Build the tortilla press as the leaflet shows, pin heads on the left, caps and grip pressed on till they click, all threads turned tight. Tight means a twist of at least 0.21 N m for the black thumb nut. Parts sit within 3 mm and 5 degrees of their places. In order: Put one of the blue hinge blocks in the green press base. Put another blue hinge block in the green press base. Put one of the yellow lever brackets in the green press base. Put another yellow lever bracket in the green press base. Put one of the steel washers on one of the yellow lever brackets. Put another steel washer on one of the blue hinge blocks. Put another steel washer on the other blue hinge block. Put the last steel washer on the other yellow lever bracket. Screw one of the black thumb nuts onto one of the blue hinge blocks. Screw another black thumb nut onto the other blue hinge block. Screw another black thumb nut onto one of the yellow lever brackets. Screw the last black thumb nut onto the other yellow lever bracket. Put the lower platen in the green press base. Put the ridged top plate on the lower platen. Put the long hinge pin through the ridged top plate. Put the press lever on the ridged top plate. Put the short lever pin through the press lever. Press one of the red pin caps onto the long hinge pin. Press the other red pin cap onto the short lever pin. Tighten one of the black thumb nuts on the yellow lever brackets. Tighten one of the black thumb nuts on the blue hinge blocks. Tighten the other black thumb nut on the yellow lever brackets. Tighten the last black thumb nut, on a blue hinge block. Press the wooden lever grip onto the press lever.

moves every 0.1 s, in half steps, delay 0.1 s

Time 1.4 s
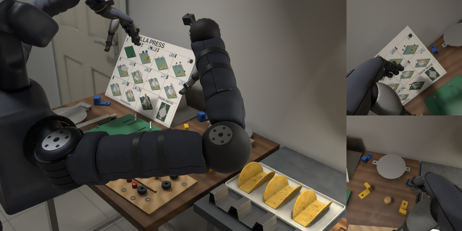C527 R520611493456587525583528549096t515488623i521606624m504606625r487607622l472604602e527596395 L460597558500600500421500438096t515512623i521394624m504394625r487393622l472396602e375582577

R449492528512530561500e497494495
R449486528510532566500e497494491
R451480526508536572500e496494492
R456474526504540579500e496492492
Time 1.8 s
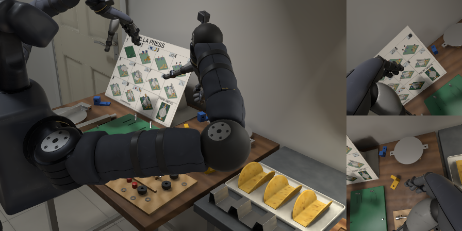C527 R508607500430556544571561534096t515488623i521606624m504606625r487607622l472604602e526595394 L460597558500600500421500438096t515512623i521394624m504394625r487393622l472396602e375582577

R462470527498544583500e497494495
R470466526494546589500e496492492
R479464527491546594500e497496491
R491462527485548596500e497496491
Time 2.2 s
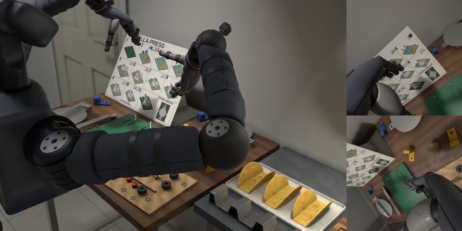C527 R500599507428510568528595515096t515488623i521606624m504606625r487607622l472604602e526593393 L460597558500600500421500438096t515512623i521394624m504394625r487393622l472396602e375581577

R502462526480550601500e496494492
R513464523475550608500e496494492
R524468523474548611500e496494492
R535474522471548615500e496494492
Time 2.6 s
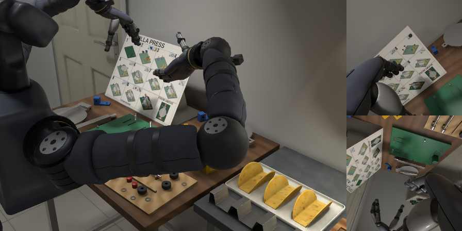C527 R503590513464479591456590503096t515488623i521606624m504606625r487607622l472604602e525592391 L460597558500600500421500438096t515512623i521394624m504394625r487393622l472396602e375582577

R542478520470546618500e496494492
R548482520469546622500e496494492
R554484522472546625500e497494497
R556486527478548625500e497492501
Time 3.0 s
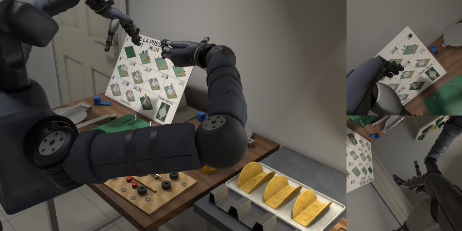C527 R514586518514492599404524515096t515488623i521606624m504606625r487607622l472604602e524590390 L460597558500600500421500438096t515512623i521394624m504394625r487393622l472396602e375581577

R551490531484548615500
R543494531487548599500
R533502528489546587500
R529512522491544579500
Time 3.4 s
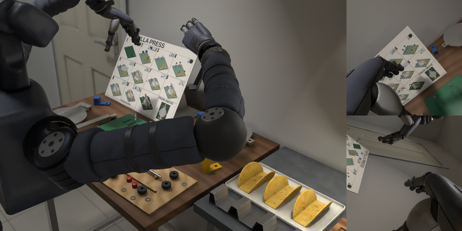C527 R526585524541528587426453549096t515488623i521606624m504606625r487607622l472604602e523587391 L460597558500600500421500438096t515512623i521394624m504394625r487393622l472396602e375582577

R525522514490544575500
R521534507487544572500
R515540499487544567500
R511546493486546563500
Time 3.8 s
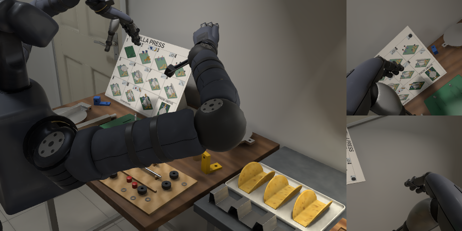C527 R532592526542559569480432570096t515488623i521606624m504606625r487607622l472604602e524585396 L460597558500600500421500438096t515512623i521394624m504394625r487393622l472396602e375581577

R507554485485546560500e498484520
R501556477482544555500e496482518
R497556472481544551500e496486518
R492556468481544544500
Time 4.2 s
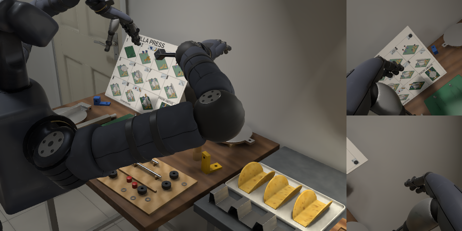C527 R532605522530582548534444575096t515488623i521606624m504606625r487607622l472604602e523582400 L460597558500600500421500438096t515512623i521394624m504394625r487393622l472396602e375581577

R489552463481542540500
R486548460480540536500
R483544456480538529500
R483538456481536525500
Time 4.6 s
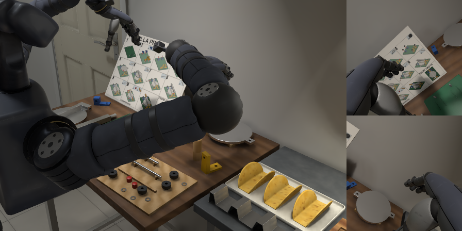C527 R529617513516594529569469565096t515488623i521606624m504606625r487607622l472604602e523580403 L460597558500600500421500438096t515512623i521394624m504394625r487393622l472396602e375582577

R483534456481534521500
R482530458482532517500e499496515
R483524461483528513500
R485520463484524511500
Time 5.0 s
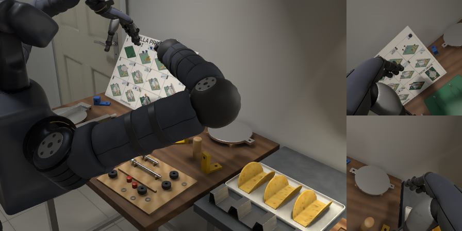C527 R525624503507599513587488548096t515488623i521606624m504606625r487607622l472604602e522578406 L460597558500600500421500438096t515512623i521394624m504394625r487393622l472396602e375582577

R486516466486520510500
R488512471489518507500
R490508478490514505500
R493506483492510504500
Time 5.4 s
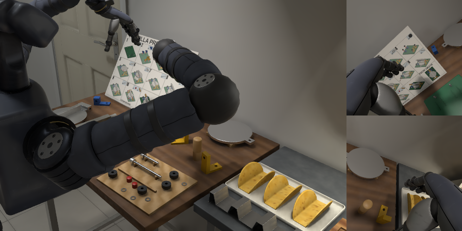C527 R522627496501600504594497535096t515488623i521606624m504606625r487607622l472604602e522577407 L460597558500600500421500438096t515512623i521394624m504394625r487393622l472396602e375582577

R495504488495506503500
R498502493
R499500497498502499500
hold
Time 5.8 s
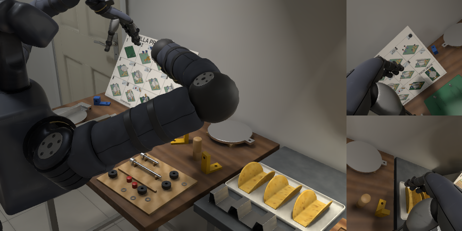C527 R521628493500600500595500531096t515488623i521606624m504606625r487607622l472604602e522577407 L460597558500600500421500438096t515512623i521394624m504394625r487393622l472396602e375582577

R499500502500500500500
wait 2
Rr500497501
Ri501500500m501500500r500476499l501488505
Ri502500500m502500500r501442481l505457504
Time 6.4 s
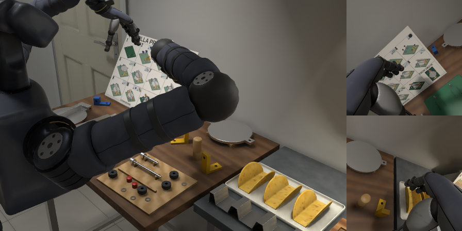C527 R521628493500600500595500531096t515488623i521606624m504606625r487606622l472604602e522577408 L460597558500600500421500438096t515512623i521394624m504394625r487393622l472396602e375582577

Rr502439455l507437481
Ri502500500r502461450l505449456
Rl503476457
Rr501499488
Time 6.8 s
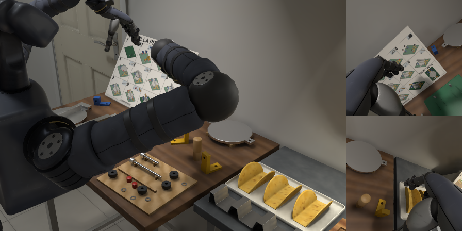C527 R521628493500600500595500531096t515488623i523606624m506606625r489541582l478541587e522577408 L460597558500600500421500438096t515512623i521394624m504394625r487393622l472396602e375582577

Rl500501491
R499500508t500505501i500491501m500494500r501500495l500501496 L500492500
R504500533t500512501i500485501m500488500 L500470500
R507504561504498501500i500486500m500488500 L500450500
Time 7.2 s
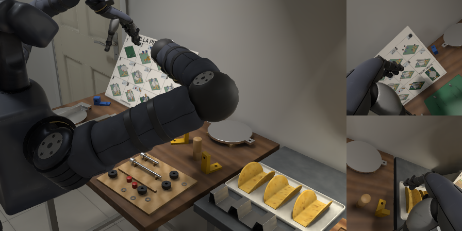C527 R521628494500600500595500531096t515489623i524603625m506605625r490540569l478538561e522577409 L460597558500600500421500438096t515512623i521394624m504394625r487393622l472396602e375581576

R511510590508496502500t500513500i500489500m500488500 L500444500
R512514605510494503500t500513500i500488500m500488500 L500450500
R512516611511494504500t500514500i500487500m500488500 L500470500
R512518611513494504500t500513500i500488500m501488500
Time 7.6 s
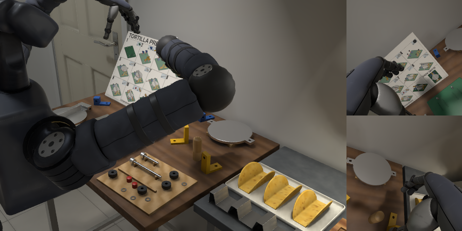C527 R523630511498600504594500533068t515505624i524586625m506589625r491540566l478539560e522578423 L460586558500600500422500438096t515512623i521394624m504394625r487393622l472396602e378577574

R513522609515492505500t500511500i500495500m501488500
R513526609515492505500t500503500i500496500m500495500e489530572
R513530607515492505500t500502500m500495500e485530571
R514534606515492505500t500499500i500499500m500499500
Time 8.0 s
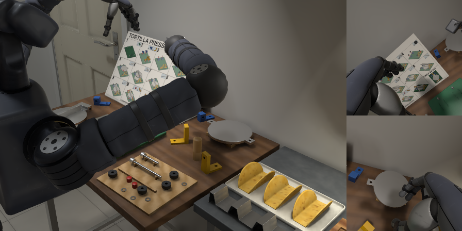C527 R526634536494599513592501538042t515518624i524575625m507575625r491540566l478539560e520584439 L460584558500600500421500438096t515512623i521394624m504394625r487393622l472396602e378576574

R514540606515494505500t500510498i499495499m500494498r500501499l501501498
R513546603515494505500t500503500i500499500m500499500r500501500l501500500
R513554597515492505500t500509499i500495499m500495499r500500499l500500499
R513562588513492504500t500497501i500502501m500502501r500500501l500500501
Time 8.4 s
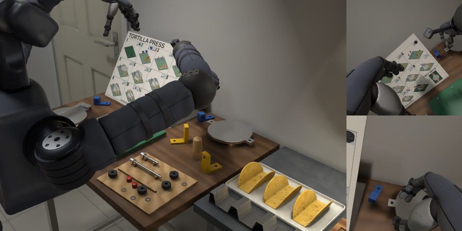C527 R528643558488597522590501543033t515523623i523571625m506571624r491540565l479539559e516594456 L460585558500600500421500438096t515512623i521394624m504394625r487393622l472396602e378576574

R511570571511494504500
R507570551510496503500
R505560529
R502544513504500499500
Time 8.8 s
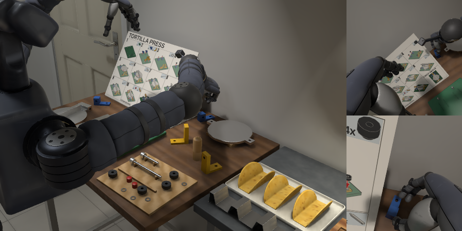C527 R530657574484594529588501548037t515521624i523573626m506573625r491540566l479539560e509608467 L460585558500600500421500438096t515512623i521394624m504394625r487393622l472396602e378576574

R501522503
hold
hold
R500500500
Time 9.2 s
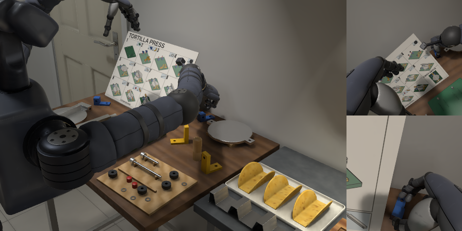C527 R530663576484594530588500548038t515520624i523573626m506573625r491540566l479539560e508612469 L460584558500600500421500438096t515512623i521394624m504394625r487393622l472396602e378576574

R500504500
R500518500
R501530498e499532502 Le500500500
R503534499e500542500
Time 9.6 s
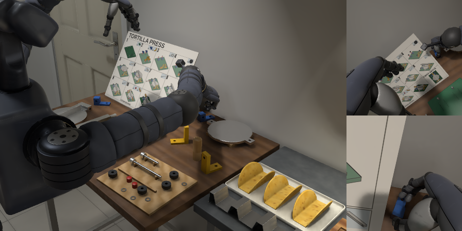C527 R530665576484594530588500548038t515520624i523573626m506573625r491540566l479539560e508612469 L460584558500600500421500438096t515512623i521394624m504394625r487393622l472396602e378576574

R503530499500502500500e498538499
R500518500e497520501
hold
hold
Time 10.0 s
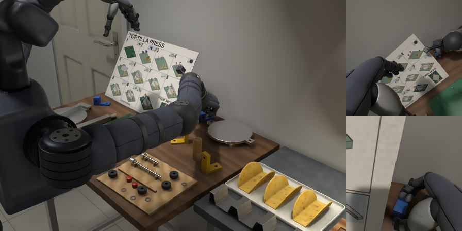C527 R531670576484594530588500547038t515520624i523573626m506573625r491540566l479539560e508620469 L460585558500600500421500438096t515512623i521394624m504394625r487393622l472396602e378576574

hold
Rt500505500i500493500m500495500
hold
Rt500505500i500493499m500495500
Rt500504500i500493499m500495500
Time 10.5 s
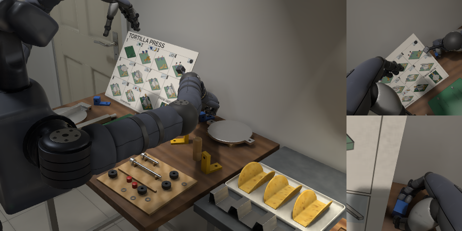C527 R531670576484594530588500547029t515524624i523567626m506569625r491540566l479539560e508619469 L460585558500600500421500438096t515512623i521394624m504394625r487393622l472396602e378576574

Rt500504500i500494500m500495500
Rt500504500m500495500
Rt500499500i500501500m500495500
Rm500497500
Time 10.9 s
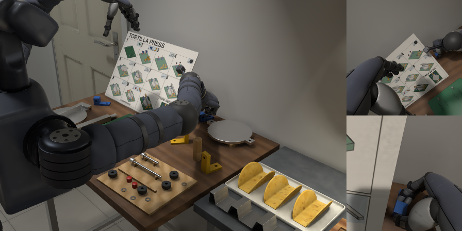C527 R531670576484594530588500547022t515527625i524562626m506564626r491540566l479539560e508619469 L460584558500600500421500438096t515512623i521394624m504394625r487393622l472396602e378576574

Rt500506499i500495499m500499499l500500499
Rt501512497i500493498m500498498r499500497l500500497
Rt501515496i499492498m500496498
Rt501513497l501500497
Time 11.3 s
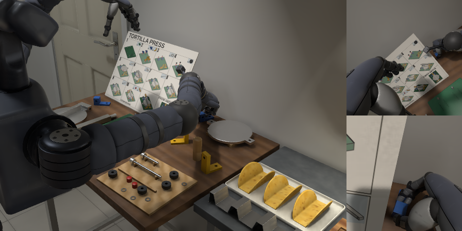C527 R531670576484594530588500547020t515527624i524561626m507563625r490540565l479539558e508619469 L460585558500600500421500438096t515512623i521394624m504394625r487393622l472396602e378576574

R496494494r500500497l501501498
R482478484m499495498l501501498
R464460467i499492498r500500497l500500498
R440452445500498500500r500500497l500500498e545466445
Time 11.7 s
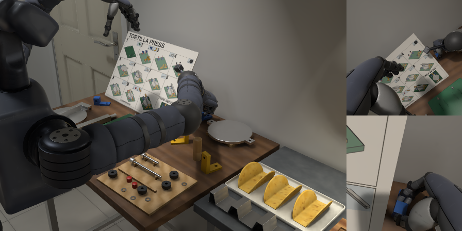C527 R528667574484594530588500547020t515528624i524562626m506563625r490540561l479540555e510618467 L460585558500600500421500438096t515512623i521394624m504394625r487393622l472396602e378576574

R420454430499494502500e545462439
R409460424497492501500t502512497r500501497l500501498e538468443
R407466425497492501500e529474450
R403468429499490502500e522476459
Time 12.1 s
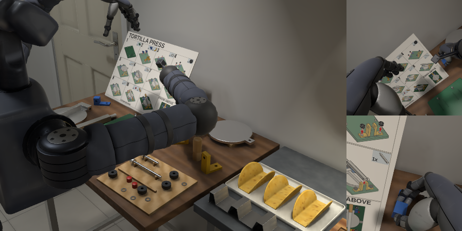C527 R511658559483594530586500550020t515528624i524561626m506563625r490541558l478541553e518611455 L460585557500600500421500438096t515512623i521394624m504394625r487393622l472396602e378576574

R398472431499488502500r500501498l500501498e514474469
R396474432498486499500e509478480
R395478436498486499500e503480490
R393484442499482502500r500502499e498484499
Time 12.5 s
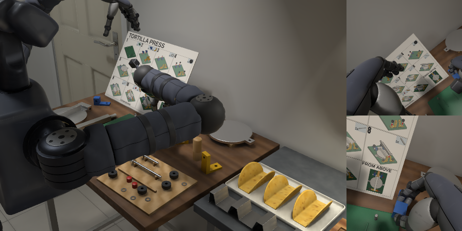C527 R489652545481594528582499558020t515528624i524561626m506563625r490542556l478542551e522606448 L460584557500600500421500438096t515512623i521394624m504394625r487393622l472396602e378576574

R400496457497480501500e495490509
R436512496497478501500
R476524530499480502500
R510526541499488502500
